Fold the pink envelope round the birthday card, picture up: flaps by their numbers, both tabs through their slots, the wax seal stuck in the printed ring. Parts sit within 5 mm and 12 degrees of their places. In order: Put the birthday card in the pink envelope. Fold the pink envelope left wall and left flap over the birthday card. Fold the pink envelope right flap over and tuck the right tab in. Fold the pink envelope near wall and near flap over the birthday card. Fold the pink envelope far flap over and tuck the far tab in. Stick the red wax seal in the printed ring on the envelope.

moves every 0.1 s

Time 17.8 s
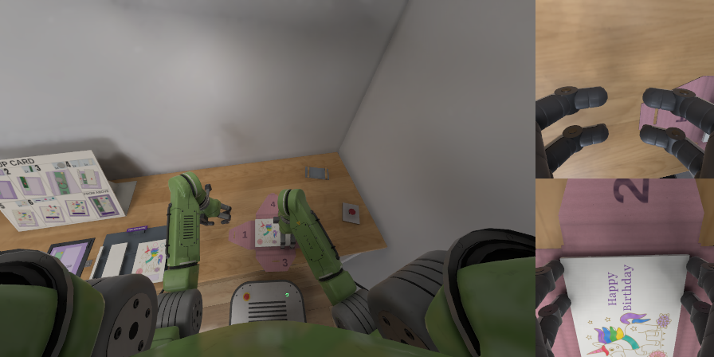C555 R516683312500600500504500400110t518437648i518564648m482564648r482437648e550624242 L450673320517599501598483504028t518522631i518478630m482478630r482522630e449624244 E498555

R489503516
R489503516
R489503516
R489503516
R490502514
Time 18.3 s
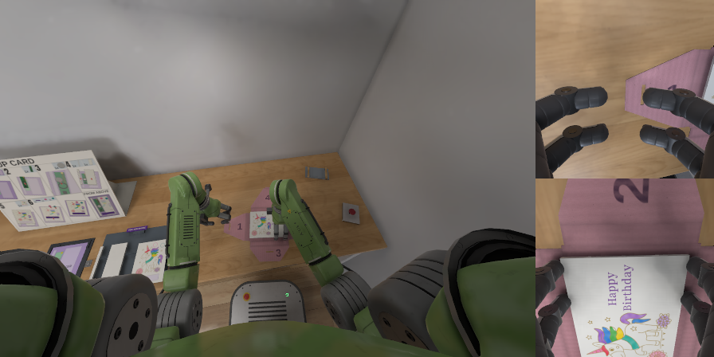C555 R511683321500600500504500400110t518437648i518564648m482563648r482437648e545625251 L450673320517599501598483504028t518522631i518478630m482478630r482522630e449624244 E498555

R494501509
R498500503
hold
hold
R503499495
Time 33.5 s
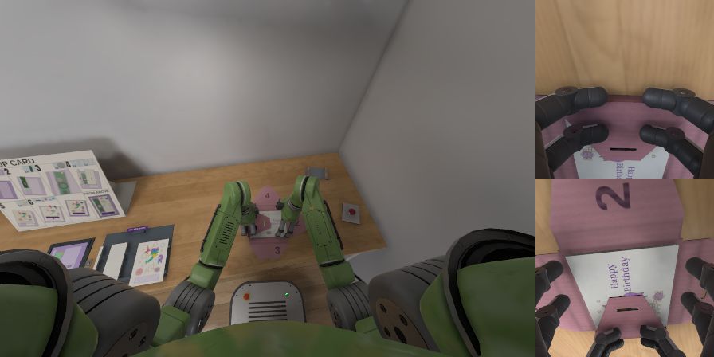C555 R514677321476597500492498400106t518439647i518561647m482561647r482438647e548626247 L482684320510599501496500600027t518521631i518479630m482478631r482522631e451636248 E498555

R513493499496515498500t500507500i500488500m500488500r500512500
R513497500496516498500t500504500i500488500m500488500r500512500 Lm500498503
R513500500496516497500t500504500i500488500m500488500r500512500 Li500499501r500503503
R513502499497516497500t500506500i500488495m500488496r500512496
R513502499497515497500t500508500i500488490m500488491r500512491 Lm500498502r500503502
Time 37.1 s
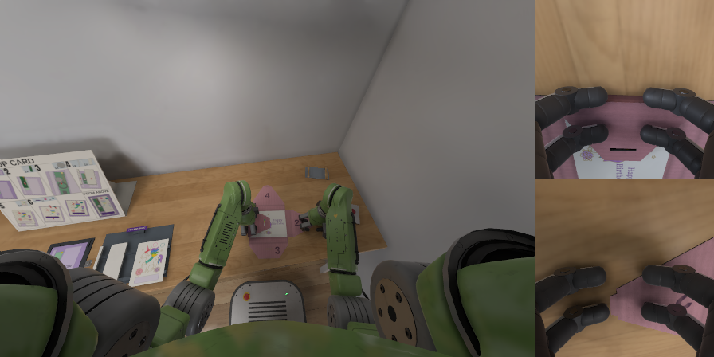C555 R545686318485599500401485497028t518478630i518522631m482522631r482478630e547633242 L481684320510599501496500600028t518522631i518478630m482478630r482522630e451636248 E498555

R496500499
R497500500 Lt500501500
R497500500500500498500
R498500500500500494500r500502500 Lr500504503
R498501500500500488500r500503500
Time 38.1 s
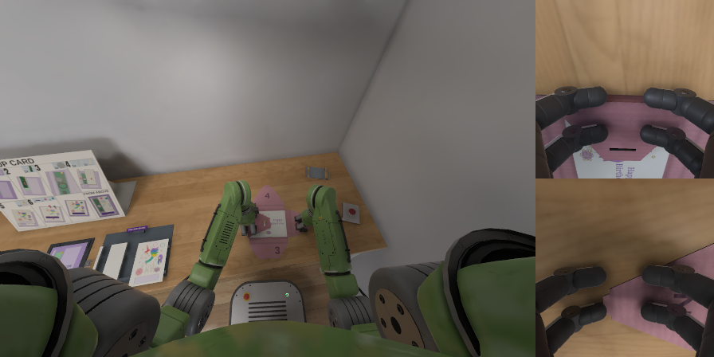C555 R544686317506600500400506497028t518478631i518522630m482521630r482475632e548632241 L481684320510599501496500600028t518522631i518478631m482478631r482522631e451636248 E498555

R497500500500500499500r500506497
Rm500501500r500507497
R497500500
R496500500r500509496
Ri500501500
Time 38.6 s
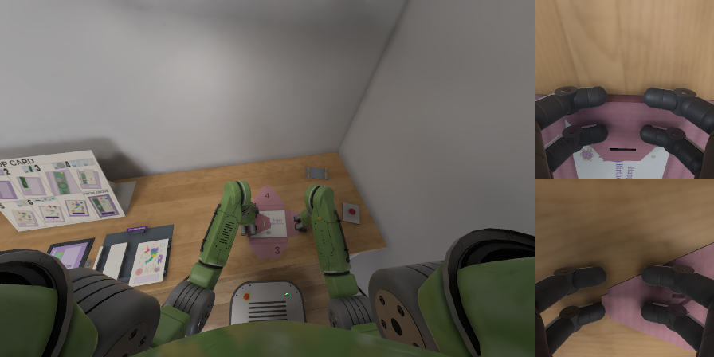C555 R543686317507600500400507498028t518478631i518521630m482522630r482474632e548632241 L481684320510599501496500600028t518522631i518478631m482478631r482522631e451636248 E498555

R496500500r500511495
R496500500500499502500r500512495 Lr500505503
R496501500500499503500r500513494
R496501500499500504500r500514494 Lt499500500
R495501500499500505500r500515493
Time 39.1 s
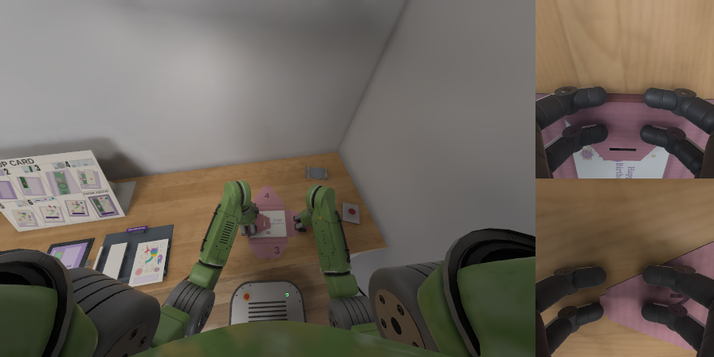C555 R543687318503600500400503498028t518478631i518522630m482522630r482473632e548633242 L481684320510600501496500600028t518522631i518478631m482478631r482522631e450636249 E498555

R495501500500499504500r500516493
R496499500500499503500r500516493 Lr500504503
R499495499500499503500 Lt501500500
R502491500500500504500r500501500 Li500499501m500499501r500501501
R507492504500500506500r500492504
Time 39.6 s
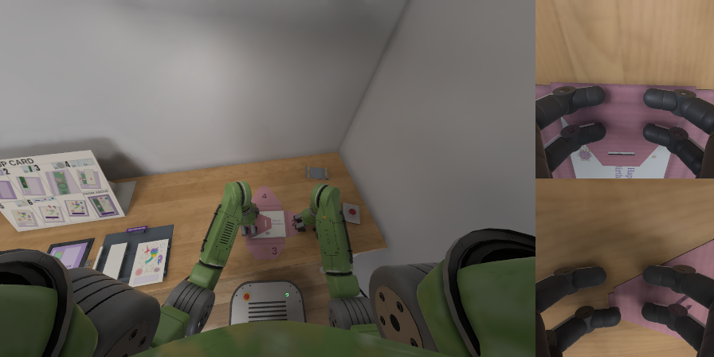C555 R542685317496600500400496497028t518478631i518522630m482522630r482488625e548632241 L482685320510600500496500600030t518522630i518476632m482476632r482525632e451636248 E498555

R510497508500500508500r500490505 Lr500500501
R510501510500500508500 Li500501500m500501500r500499500
R508504509499500507500
R504502506 Lm500501499r500498499
Li500501499m500501499r500498499
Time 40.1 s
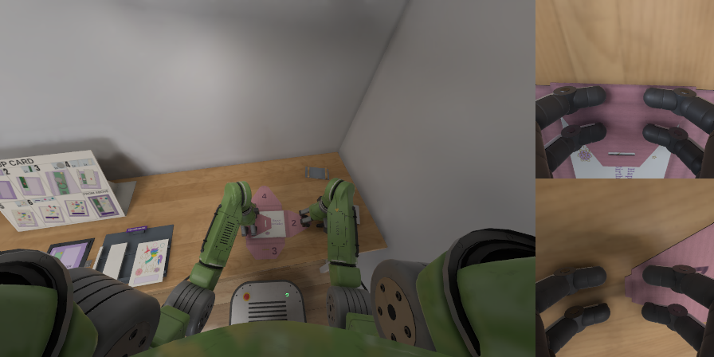C555 R546685322484599499401484497028t518478631i518522630m482522630r482479630e547632246 L481685320510600500496500600029t519522630i518477632m482476632r482524632e451636248 E498555

Lm500501499r500498499
R500500499 Lm500501499r500498499
hold
hold
Lm500501500r500499500
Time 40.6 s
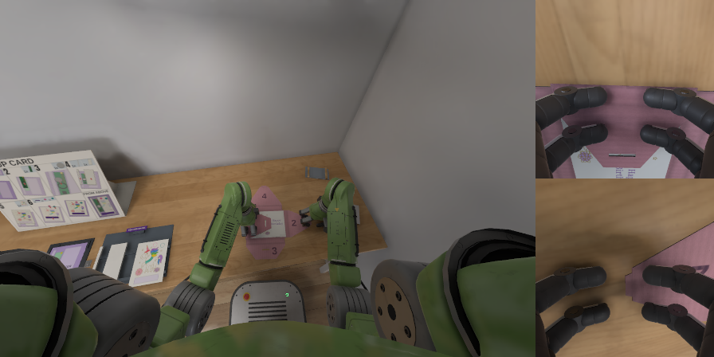C555 R546685322484599499401484497028t518478631i518522630m482522630r482479630e548632246 L481685320510600500496500600028t519522630i518478630m482478631r482522631e451636248 E498555

R498499499e500495499 Le500495499
R492494499500500501500
R484489499501499503500
R472491498500499505500
R461496498500500507500
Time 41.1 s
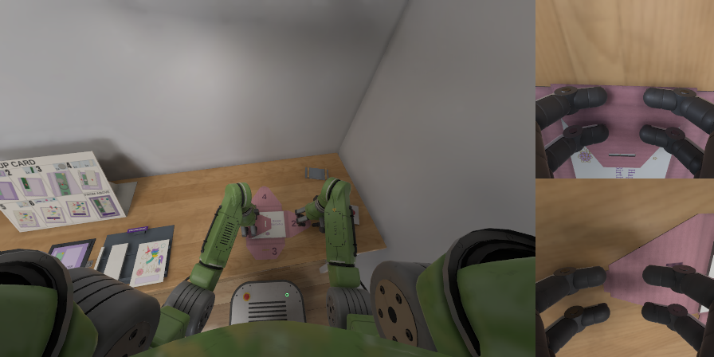C555 R539684322481598499402481497028t518478631i518522630m482522630r482479630e547632246 L481687320510600500496500600028t519522630i518478630m482479631r482521630e451636248 E498555

R455499498500500508500
R456500497500499508500 Lm500499500
R461501498500499507500
R469503499500500506500
R481507499500500504500 Lr500501500
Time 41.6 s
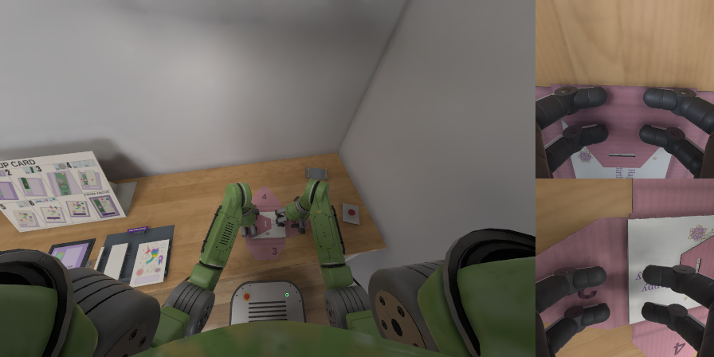C555 R518684321469595499405469496028t518478631i518522630m482522630r482479630e548635246 L481687320510600500496500600028t519522630i518478630m482478630r482521630e451636248 E498555

R492509499
R497507499 L497499498500500497500
L495497497500500494500
L494497498501500493500
L494498500501500493500
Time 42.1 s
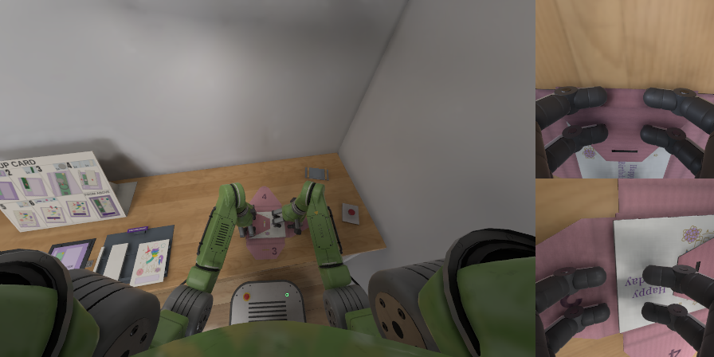C555 R515686321468595499405468496028t518478630i518522630m482522630r482479630e547636247 L480686319516599501496500600028t519522630i518478631m482478630r482522630e450637246 E498555

L493500500500500490500
L494501499500500488500
Rt500500501 L497502499500500492500
L500504500500500497500
L501505500m500500501
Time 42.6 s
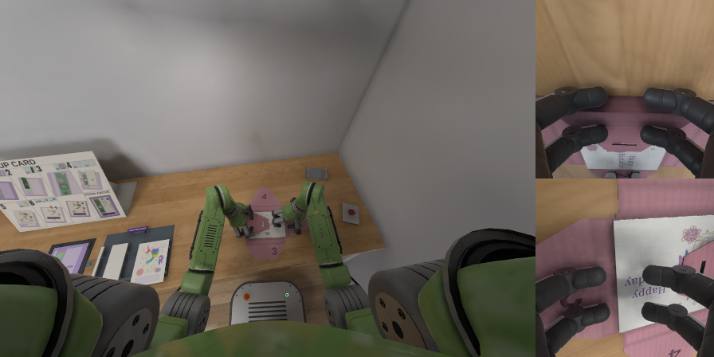C555 R515686321468595499405468496028t518478630i518522630m482522630r482479630e548636247 L479686319531595501496500600028t519522630i518478631m482478630r482522630e449637244 E498555

R500503499 L501506500r500500501
Lr500500502
Rt500499501 L500506499
Lm500501502
hold
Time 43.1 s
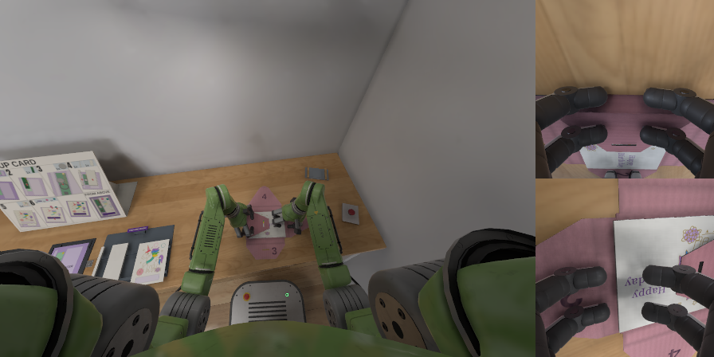C555 R515686321468595499405468496028t518478630i518522630m482522630r482479630e547636247 L479686320531595501496500600028t519522630i518478631m482477629r482522629e449638244 E498555

hold
Lm500501503r500501503
R499502499
R498500499
R496499499t500499501
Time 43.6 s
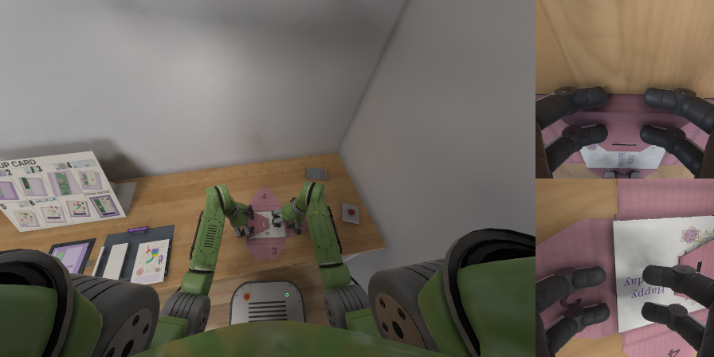C555 R515686321468595498405468496029t518478631i518522630m482522630r482479630e547636247 L479686320531595501496500600028t519522630i518478631m482478630r482522630e449638244 E498555

R495499500
R494499500
R494500500
R494500500
R494500500t500501499 Lm500501502
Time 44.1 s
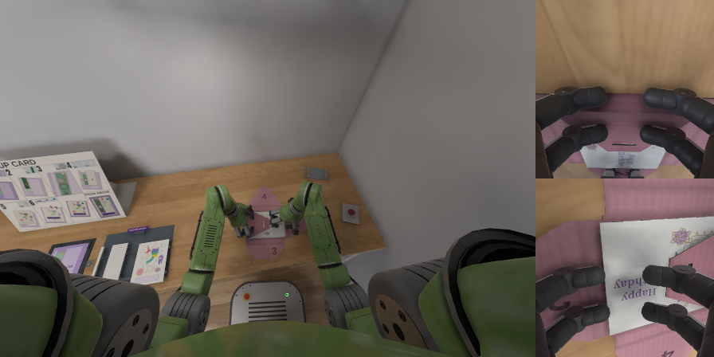C555 R512686321468595499405468496030t518477631i518522630m482522630r482479630e547636247 L479686320531595501496500600028t519522630i518478631m482478630r482522630e449638244 E498555

R494500500
Rt500502499 Lm500501502
Rt500503499 Lr500501502
hold
hold
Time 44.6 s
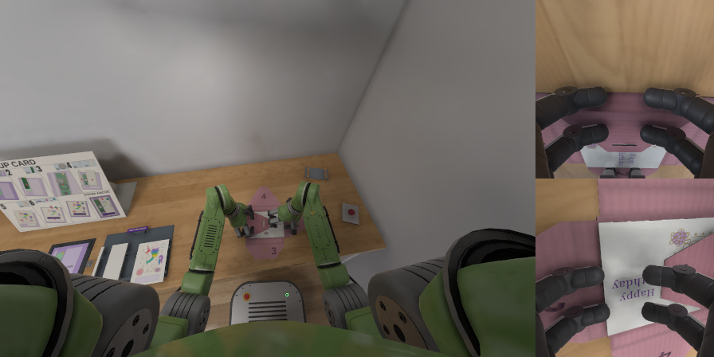C555 R511686321468595499405468496029t518477631i518522630m482522630r482479630e547636247 L479686320531595501496500600028t519522630i518478630m482478631r482522631e449638244 E498555

Rt500503499
Rt500500499
R499500500t500499500 L498505500500499500500m500500501
R499499500 L498503500500500497500
L498502500500500496500m500499501
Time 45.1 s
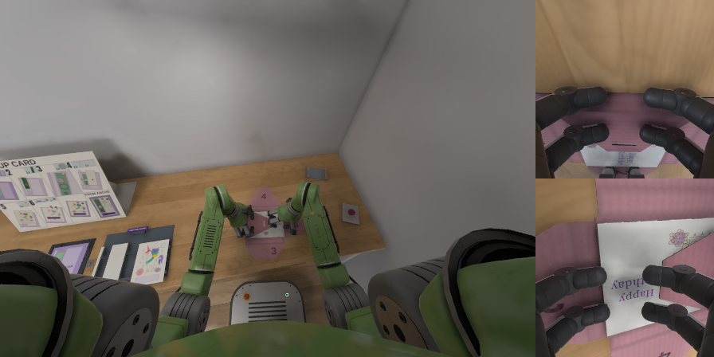C555 R511685321467595499406467496028t518478630i518522630m482522630r482479630e547636247 L479686320533594501496500600028t519522630i518478630m482479631r482522631e449638243 E498555

R498499500
Lr500502501
hold
R503498499 L499502499500500499500
R510495499500501499500 L499501499500500496500
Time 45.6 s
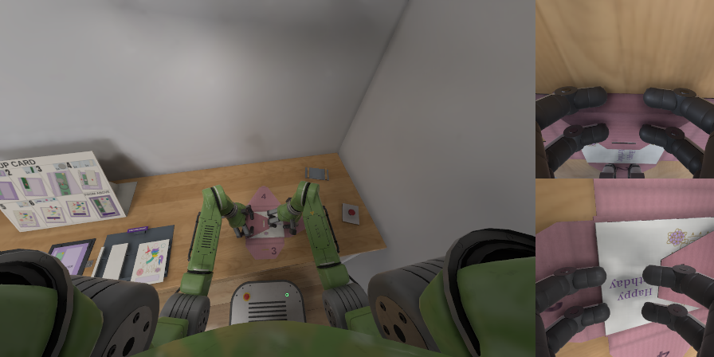C555 R511685321468595499406467496028t518478630i518522630m482522630r482479630e547636247 L479686320536593501496500600028t519522630i518478630m482478631r482521631e449638243 E498555

R519494499500501497500 L498501500500500495500m500499500
R529497498500500494500 L497501500500500495500r500502500
R535500495500500491500 L497501499500500498500
R538502495500500489500 L499502499500500503500m500500499
R539503495500500488500 L500503499500500508500i500499501
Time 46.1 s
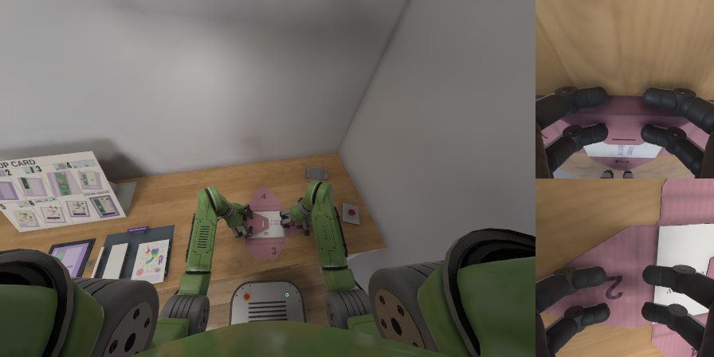C555 R527684319479598499402479497028t518478630i518522630m482522630r482479630e548634244 L478686320541591501496500600028t519522630i518478630m482478631r482523631e449638242 E498555

R539503495500500488500 L501505499500500510500r500501500
R534504496501500490500 L500505499500500508500
R526506496500500492500
R517507498500499494500 L499505499499500502500
R508508499 Lr500500502
